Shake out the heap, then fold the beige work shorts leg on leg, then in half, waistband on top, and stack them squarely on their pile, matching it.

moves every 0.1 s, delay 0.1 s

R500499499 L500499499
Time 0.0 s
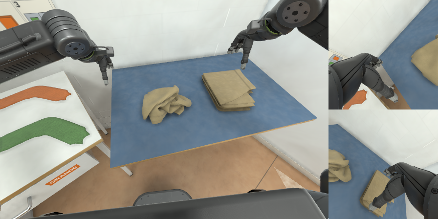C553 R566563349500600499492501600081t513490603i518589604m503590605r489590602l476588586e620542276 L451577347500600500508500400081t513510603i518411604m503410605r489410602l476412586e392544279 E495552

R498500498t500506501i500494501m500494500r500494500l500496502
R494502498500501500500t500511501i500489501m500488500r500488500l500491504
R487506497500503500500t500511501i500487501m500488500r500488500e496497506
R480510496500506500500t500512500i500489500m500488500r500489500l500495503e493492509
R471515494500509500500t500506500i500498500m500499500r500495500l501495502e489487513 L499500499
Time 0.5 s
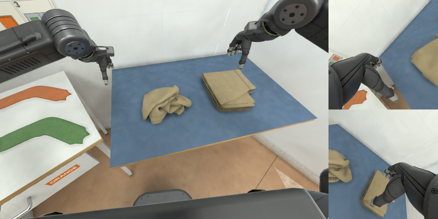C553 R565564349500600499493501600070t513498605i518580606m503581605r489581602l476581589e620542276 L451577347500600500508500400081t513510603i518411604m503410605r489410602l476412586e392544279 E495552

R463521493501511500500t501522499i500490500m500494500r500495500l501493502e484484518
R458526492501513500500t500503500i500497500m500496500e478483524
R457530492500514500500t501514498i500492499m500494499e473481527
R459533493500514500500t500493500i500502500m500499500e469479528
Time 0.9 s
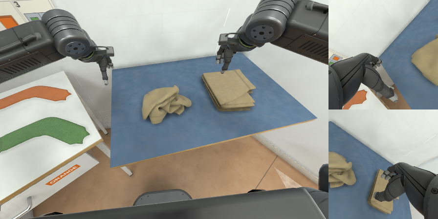C553 R555570348500600500504500600045t513514605i518570606m503573605r490573602l477574592e615537282 L451577347500600500508500400081t513510603i518411604m503410605r489410602l476412586e392544279 E495552

R462535494500514500500e465481529
R466536494500514500500e464484528
R470538494500515500500e461488528
R474539495501515500500e460489526
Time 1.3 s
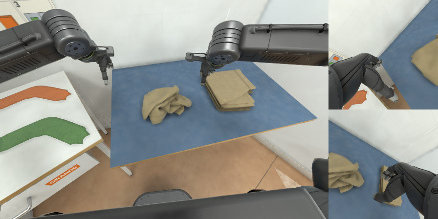C553 R539583345500600499523500597048t513509605i518570606m503571605r490571602l477572592e604530292 L451577347500600500508500400081t513510603i518411604m503410605r489410602l476412586e392544279 E495552

R477540496501515501500e458490524
R481541497500513501500e458491521
R485543498500511500500e458494519
R488544498500509500500e458497517
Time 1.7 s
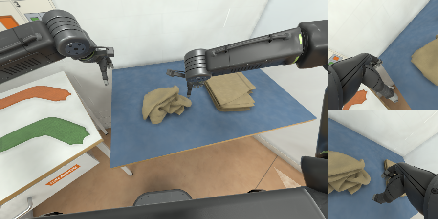C553 R531596344500600500538500592050t513508605i518570606m503571605r490571602l477572592e589527301 L451577347500600500508500400081t513510603i518411604m503410605r489410602l476412586e392544279 E495552

R491545499501508500500e460503516
R493541499500507500500e470510514
R496536500500506500500e478518513
R498527500500504500500e487516509
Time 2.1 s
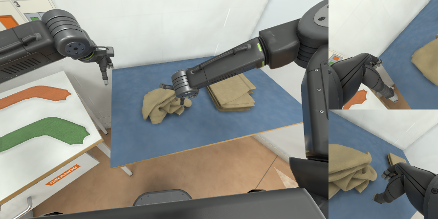C553 R527613344500600500550500587050t513508605i518570606m503571605r490571602l477572592e576527306 L451577347500600500508500400081t513510603i518411604m503410605r489410602l476412586e392544279 E495552

R500519500
R500510499501501500500
hold
R500501499
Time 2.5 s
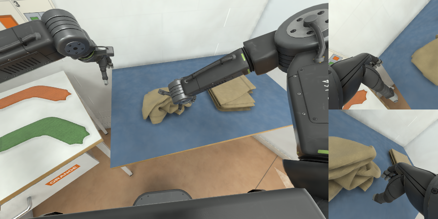C553 R526621345500600500553500585050t513508605i518570606m503571605r490571602l477572592e572532309 L451577347500600500508500400081t513510603i518411604m503410605r489410602l476412586e392544278 E495552

hold
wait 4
R501499498
hold
hold
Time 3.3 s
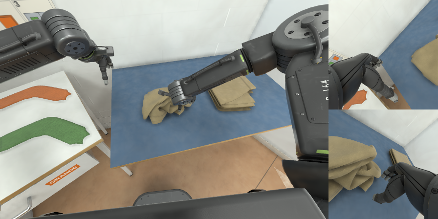C553 R526622345500600500553500585050t513508605i518570606m503571605r490571602l477572592e572532309 L451577347500600500508500400081t513510603i518411604m503410605r489410602l476412586e392544279 E495552

R501499499
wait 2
R500508501500503500500
R498518504500506501500
R496529506499509501500
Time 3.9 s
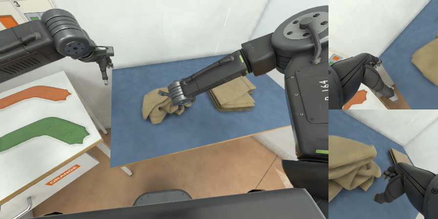C553 R526623345500600500554500584050t513508605i518570606m503571605r490571602l477572592e572532309 L451577347500600500508500400081t513510603i518411604m503410605r489410602l476412586e392544279 E495552

R495534508500509500500
R494533507500507500500e480526508
R494528505500505500500e482522506
R496518502
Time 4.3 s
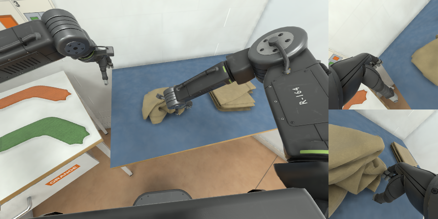C553 R524634348500600499562501578050t513508605i518570606m503571605r490571602l477572592e567541312 L451577347500600500508500400081t513510603i518411604m503410605r489410602l476412586e392544278 E495552

hold
hold
hold
Ri500500499
hold
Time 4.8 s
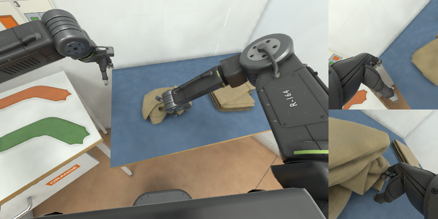C553 R524638348500600499564501577050t513508605i518570605m503571605r490571602l477572592e564545313 L451577347500600500508500400081t513510603i518411604m503410605r489410602l476412586e392544279 E495552

R501500499
R501502499
R501504499
R500505499
R500505499
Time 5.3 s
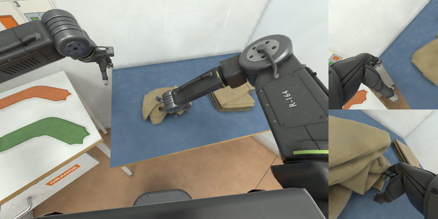C553 R524639348500600499564501577050t513508605i518570605m503571605r490571602l477572592e564546313 L451577347500600500508500400081t513510603i518411604m503410605r489410602l476412586e392544279 E495552

R500505499i500501501
R501505499
R501506499
R501506499
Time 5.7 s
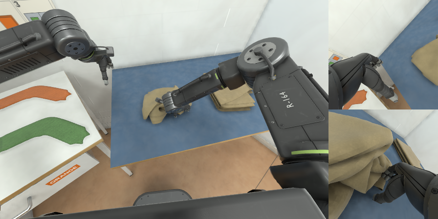C553 R524641348500600499564501577050t513508605i518571606m503571605r490571602l477572592e563547313 L451577347500600500508500400081t513510603i518411604m503410605r489410602l476412586e392544279 E495552

R501506499
R501499499
Ri500499500
R501499500
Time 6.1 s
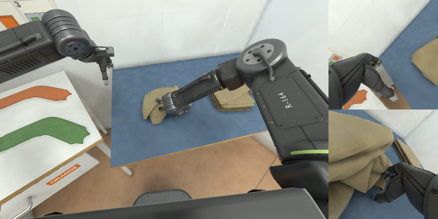C552 R524641348500600500564500577050t513508605i518571606m503571605r490571602l477572592e563548314 L451577348500600500508500400081t513510603i518411604m503410605r489410602l476412586e392544279 E495552

hold
hold
hold
hold
R500501499
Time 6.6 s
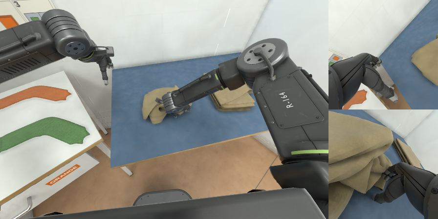C553 R524641348500600500564500577050t513508605i518570606m503571605r490571602l477572592e563548313 L451577347500600500508500400081t513510603i518411604m503410605r489410602l476412586e392544279 E495552

Ri500500499
R501502499
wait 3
Ri500500501
hold
hold
Rt500505500i500495500m500495500r500495500l500495500
hold
Rm500495500r500495500l500496500
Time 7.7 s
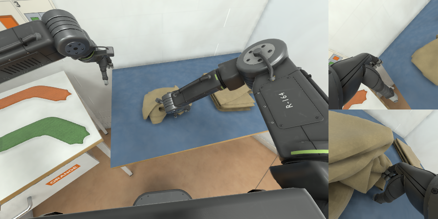C553 R524641348500600500564500577048t513509605i518570605m503569605r490570602l477571592e563548314 L451577347500600500508500400081t513510603i518411604m503410605r489410602l476412586e392544279 E495552

R500501499t500504500i500495500m500495500r500495500l500496500
Rt500504500i500495500m500495500r500495500l500496500
Rt500504500i500495500m500495500r500495500l500496500
Rt500504500i500495500m500495500r500495500l500496500
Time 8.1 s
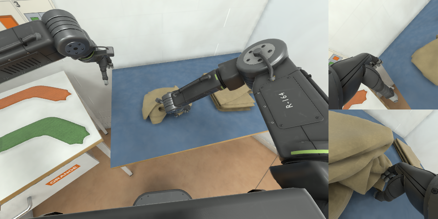C553 R524641348500600500564500577037t513515605i518565605m503563605r490564602l477565592e563548314 L451577347500600500508500400081t513510603i518411604m503410605r489410602l476412586e392544279 E495552

Rt499504500i500495500m500495500r500495500l500496500
Rt499504500i500495500m500495500r500495500l500496500
Rt500505500i500495500m500495500r500495500l500495500
Rt500505500i500495500m500495500r500495500l500495500
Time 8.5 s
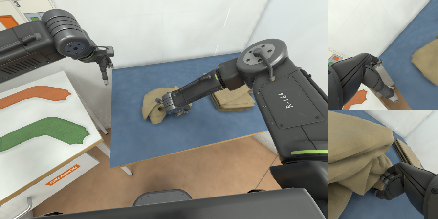C553 R524641348500600500564500577029t513519605i518561605m503559605r490558602l477561592e563548314 L451577347500600500508500400081t513510603i518411604m503410605r489410602l476412586e392544279 E495552

Rt500505500i500494500m500495500r500495500l500495500
Rt500505500i500494500m500495500r500494500l500495500
R500502498t500506500i500493500m500495500r500494500l500495500
Rt500507500i500493500m500494500r500494500l500495500
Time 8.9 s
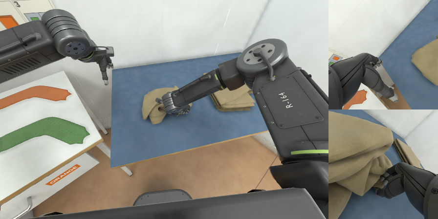C553 R524641348500600500564500577019t513524605i518557606m503553605r490551602l477554592e563548314 L451577347500600500508500400081t513510603i518411604m503410605r489410602l476412586e392544279 E495552

Rt500507499i500492499m500494499r500494500l500495500
Rt500508499i500496499m500494500r500494500l500495500
Rt500508499m500495500r500494500l500494500
R501502499m500495500r500495499l500494500
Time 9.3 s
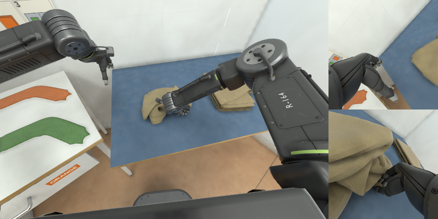C552 R524641348500600500564500577008t512529605i518553606m503546605r489543603l477547592e563548314 L451577347500600500508500400081t513510603i518411604m503410605r489410602l476412586e392544279 E495552

Rt501507499m500494499l500494500
Rt501507499m500494499
Rt501510497i500494498m501497498r500501500l501500500
Rt504527488i499484495m501492496r500501500l501501500
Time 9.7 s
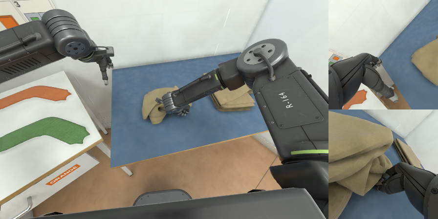C552 R524641348500600500564500577003t512532606i518553606m503542606r489539602l476540592e563548314 L451577347500600500508500400081t513510603i518411604m503410605r489410602l476412586e392544279 E495552

Rt507540475i499477490m502487493
Rt508543468i499477488m502485491
Rt507541469r500499500l500499500
Rt507540470
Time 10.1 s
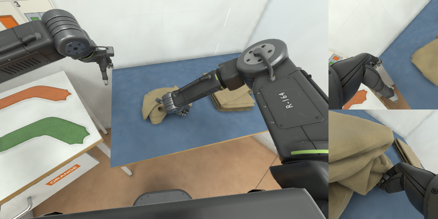C553 R524641348500600500564500577000t512537604i517548605m503541606r489540602l477541592e563548314 L451577347500600500508500400081t513510603i518411604m503410605r489410602l476412586e392544279 E495552

R501502499
hold
hold
hold
hold
hold
hold
hold
hold
R501502499
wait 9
R502498498
R504496496500499500500
R507489494
R510482491501498500500
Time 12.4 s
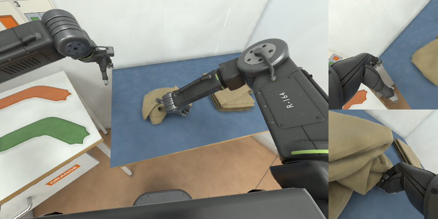C553 R524641348500600499563500577000t513538604i517548605m503541606r489539602l477540592e564547313 L451577347500600500508500400081t513510603i518411604m503410605r489410602l476412586e392544279 E495552

R512476490501495500500
R513473490500493500500
R514471490500492500500e522474491
R514471491500491500500
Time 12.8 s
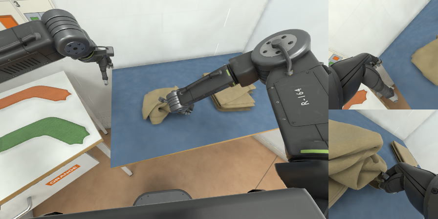C553 R528634345500600500560500580000t512538603i517549605m503540605r489539602l477540592e570542312 L451577347500600500508500400081t513510603i518411604m503410605r489410602l476412586e392544278 E495552

R514471492500491500500
R513471492499491500500
R513471493499491500500
R512473494500492500500
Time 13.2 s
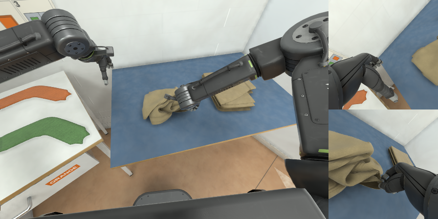C553 R532624342499600500550500586000t512539603i517549605m503540605r489539602l477540592e578533307 L451577347500600500508500400081t513510603i518411604m503410605r489410602l476412586e392544278 E495552

R509479496500494500500e514485489
R506486497500496500500
R503492498
hold
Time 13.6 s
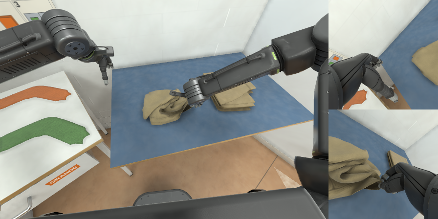C553 R535616341499600500543500590000t512539603i517549605m503540605r489539602l477540592e584527303 L451577347500600500508500400081t513510603i518411604m503410605r489410602l476412586e392544279 E495552

hold
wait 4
R500497499500499499500
R500494500501498499500
R500489501502497499500
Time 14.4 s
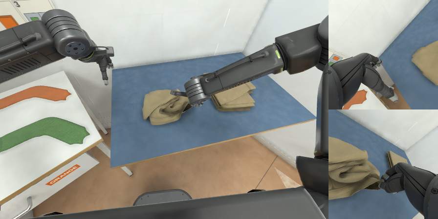C553 R536615341499600500543500590000t512539603i517549605m503540605r489539602l477540592e585526303 L451577347500600500508500400081t513510603i518411604m503410605r489410602l476412586e392544279 E495552

R500483501504496500500
R499476502505495500500
R498471502506493499500e506484490
R498465504507492499500e506481487
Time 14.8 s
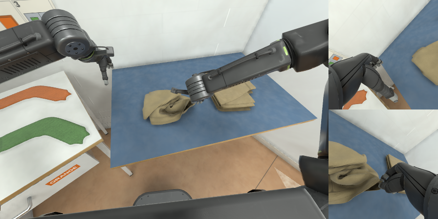C553 R536610342500600504538496592000t512539603i517549605m503540605r489539602l477540592e587524301 L451577347500600500508500400081t513510603i518411604m503410605r489410602l476412586e392544279 E495552

R498462504507491498500
R498460504508491498500
R498460504508491498500
R498460504508491499500e510484483
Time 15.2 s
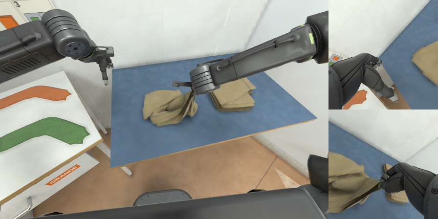C553 R535597344501599512528488595000t512539603i517549605m503540605r489539602l477540592e590517296 L451577347500600500508500400081t513510603i518411604m503410605r489410602l476412586e392544279 E495552

R498460504508491499500e510485482
R498459504508491499500e510486482
R498459504508490498500
R498459504508490498500e516498486
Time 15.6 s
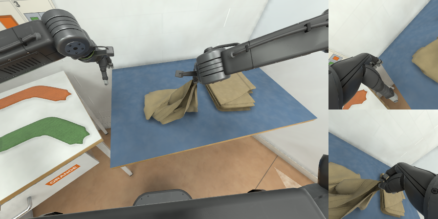C553 R534583346501598522518478596000t513539603i517549605m503540605r489539602l477540592e593512289 L451577347500600500508500400081t513510603i518411604m503410605r489410602l476412586e392544279 E495552

R498460504508491499500t507538471e517502488
R499460504508491499500e515501487
R499460504508491499500
R498462504508491499500e512501489
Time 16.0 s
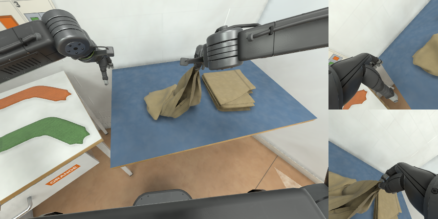C553 R533569348500595531506469595000t513539603i517549605m503540605r489539602l477540592e599511284 L451577347500600500508500400081t513510603i518411604m503410605r489410602l476412586e392544279 E495552

R498464503507492499500e512505493
R499470503506493499500
R499476502505494499500
R499483501504496499500
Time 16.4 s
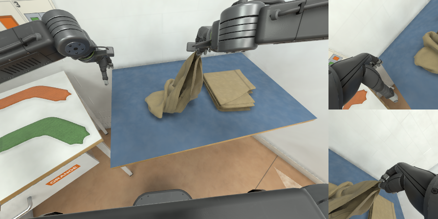C553 R532557350498592538496462592000t513539603i517549605m503540605r489539602l477540592e603512280 L451577347500600500508500400081t513510603i518411604m503410605r489410602l476412586e392544279 E495552

R500488500
R500493499502499500500
R500496499
hold
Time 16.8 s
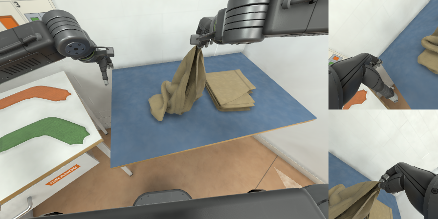C553 R532552351497591541492458591000t513539603i517549605m503540605r489539602l477540592e604512279 L451577347500600500508500400081t513510603i518411604m503410605r489410602l476412586e392544279 E495552

hold
hold
hold
hold
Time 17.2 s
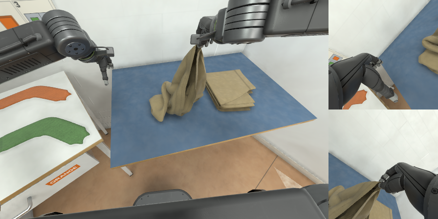C553 R532552351497591542492458590000t513539603i517549605m503540605r489539602l477540592e604512279 L451577347500600500508500400081t513510603i518411604m503410605r489410602l476412586e392544279 E495552

hold
hold
hold
hold
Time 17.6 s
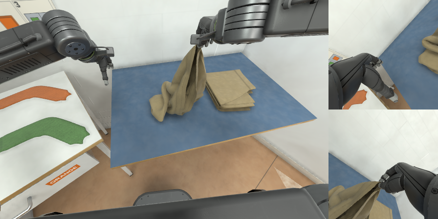C553 R532552351497591542492458590000t513539603i517549605m503540605r489539602l477540592e604512279 L451577347500600500508500400081t513510603i518411604m503410605r489410602l476412586e392544279 E495552

hold
hold
hold
hold
hold
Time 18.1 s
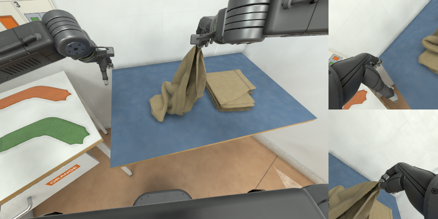C553 R532552351497591542492458590000t513539603i517549605m503540605r489539602l477540592e604512279 L451577347500600500508500400081t513510603i518411604m503410605r489410602l476412586e392544279 E495552

hold
hold
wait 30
R500500500 L502500498t500497501i500503501m500503500r500503500l500502501
R501501502 L504501497t500492501i500509501m500509500r500509500l500506503e502495501
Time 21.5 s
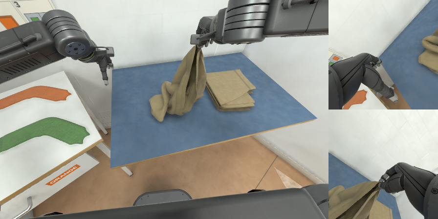C553 R532552351497591542492458590000t513539603i517549605m503540606r489539602l477540592e604512279 L451577347500600500508500400081t513510603i518411604m503410605r489410602l476412586e392544279 E495552

R501503506 L507503495t500488501i500512501m500512500r500512500l500508504e503494502
R502505511 L511505493t500494500i500505500m500510500r500510500e504493503
R503508516 L516508490t500496500i500504500m500505500r500505500l501505502e505492504
R504512520 L520510488t500496500m500501500r500502500e508489506
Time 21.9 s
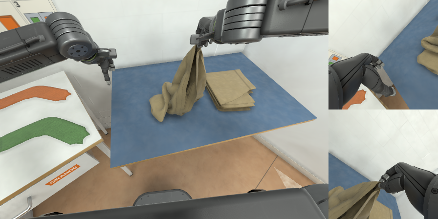C553 R532553353497591542492458590000t513539603i517549605m503540606r489539602l477540592e604512280 L453578346500600500508500400065t513500605i518422606m503422605r490422602l476420590e393542279 E495552

R504514523 L524513487t501480500i500511500m500504500l500502501e511485508
R504516526e496514516 L527514486t500497500i500501500m500501500e514481510
R504518527e497520518 L529516486t500503500e518479511
R504519528 L530516486e521477512
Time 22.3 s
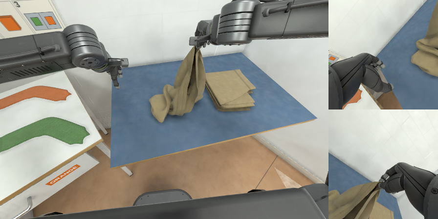C553 R534558361497591542492458591000t513539603i517549605m503540605r489539602l477540592e602515284 L461583342500600500508500400049t513488605i518429606m503425605r490424602l477422591e396537281 E495552

R504520527 L530517486e524477513
R504520527 L529517487e527476513
R504521526 L529517487e529480514
R503521526501499501500 L529517488e529488516
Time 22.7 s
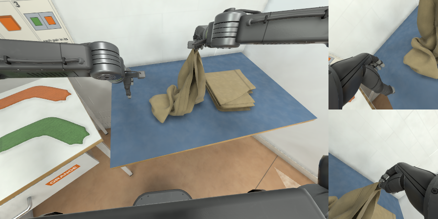C553 R535565371497591542492458591000t513539603i517549605m503540606r489539602l477540592e600521290 L471589338500600500508500400059t513496605i518424606m503425605r490424602l477423591e404529285 E495552

R503522525 L529518489e531490516
R503522525 L529519490e532493516
R503523524 L529519490e531499516
R503523524 L529518491e530505517
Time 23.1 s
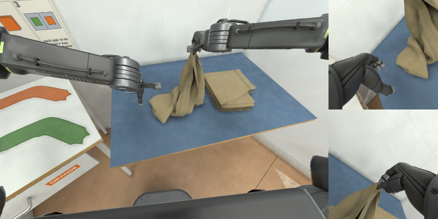C553 R536573381496591542492458590000t513539603i517549605m503540606r489539602l477540592e597525295 L481596334500600500508500400059t513496605i518424606m503425605r490424602l477423591e415525291 E495552

R502524524 L529519491e532506516
R502524523 L529519491e536500514
R502523521 L527518492e534501512
R502521518 L525516493e530504510
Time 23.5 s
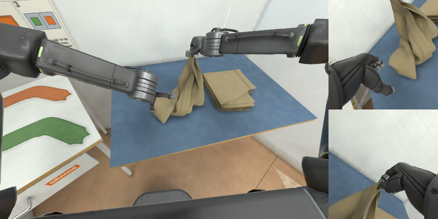C553 R537582390496591542492458590000t513539603i517549605m503540606r489539602l477540592e593530299 L492603331500600499509499400059t513496605i518424606m503425605r490424602l477423591e426525296 E495552

R501518514 L520514495
R500514511 L515511496
R500509508 L510507497
R500505505 L507505497
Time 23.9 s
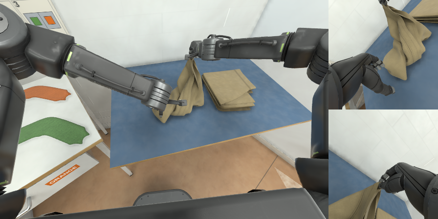C553 R538589396496591542492458590000t513539603i517549605m503540606r489539602l477540592e590535303 L499608329500600499508499400059t513496605i518424606m503425605r490424602l477423591e435527299 E495552

hold
R499500500
hold
hold
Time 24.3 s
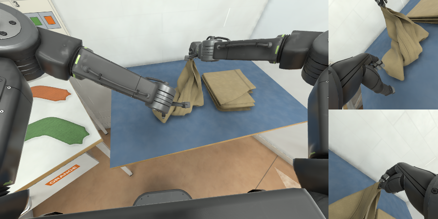C553 R538590397496591542492458590000t513539603i517549605m503540606r489539602l477540592e589536303 L501609329500600500509500400059t513496605i518424606m503425605r490424602l477423591e437528300 E495552

hold
hold
L499499499
R499499498
R498499498 L498499498
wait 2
L499499499
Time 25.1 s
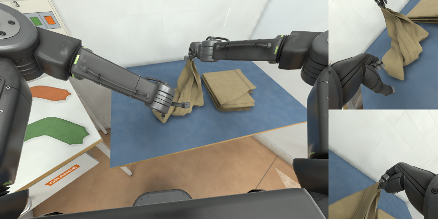C553 R538590397496591542492458590000t513539603i517549605m503540606r489539602l477540592e589536304 L501609329500600500508500400059t513496605i518424606m503425605r490424602l477423591e437528300 E495552

hold
L500499499t500499500i500501500m500502500r500503500l500502501
L503500501t500496500
L506501502t501481499i500510500m500506500
L513503506501501500500t500500499i500499500m500501500
L519505509501502500500t500485498i500509499m500505499
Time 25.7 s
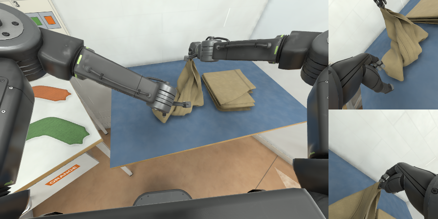C553 R538590397496591542492458590000t513539603i517549605m503540606r489539602l477540592e589536304 L502609329500600500508500400051t513491605i518427606m503427605r490426602l476425592e438528300 E495552

L525508513501503500500t499509500i500497500m500498500
L529511515500503500500e527515507
L530515515500503499500i500495500e528516506
L528517515501503499500t500504500e524522506
